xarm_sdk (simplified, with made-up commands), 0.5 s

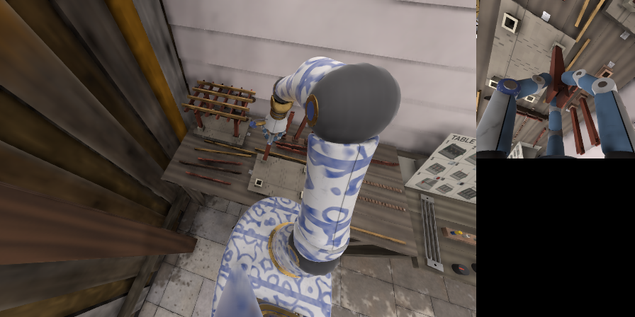R 450 156 242, -1 0 -100, 100 -2 -1, 18, tips 0 -15 146, 16 9 146, -16 8 146. Base. Camera 2 170 824, 47 14 -87, 29 -96 0
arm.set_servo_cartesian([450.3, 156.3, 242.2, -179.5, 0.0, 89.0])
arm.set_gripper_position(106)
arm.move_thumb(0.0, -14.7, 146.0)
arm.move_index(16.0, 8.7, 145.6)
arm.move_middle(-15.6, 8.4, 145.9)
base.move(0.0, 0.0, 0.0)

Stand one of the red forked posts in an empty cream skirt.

arm.set_servo_cartesian([449.2, 155.6, 211.6, -179.3, 0.1, 89.0])
arm.set_gripper_position(31)
arm.move_thumb(0.0, -16.0, 146.6)
arm.move_index(10.5, 8.2, 147.0)
arm.move_middle(-11.9, 10.5, 148.3)
base.move(-0.1, -0.2, 0.0)
